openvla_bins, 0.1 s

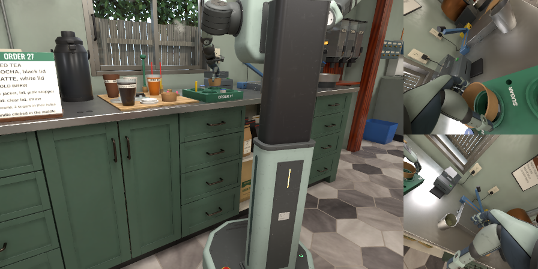R 475 -538 1357, -1 95 30, -24 -29 93, 81, tips 13 -10 103, 18 89 104, 3 90 105, -11 90 102. L 86 -345 1483, -1 95 32, -37 29 -88, 74, tips 13 5 105, 18 -81 105, 3 -81 105, -10 -78 102. Base. Camera 1131, 1 -95 -30

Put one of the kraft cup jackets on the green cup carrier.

128 128 128 128 128 128 255 128 128 128 128 128 128 128 128 128 128 128 128 128 128 128 128 128 128 187 128 128 128 128 128 128 128 128 128 128 128 128 128 128 128
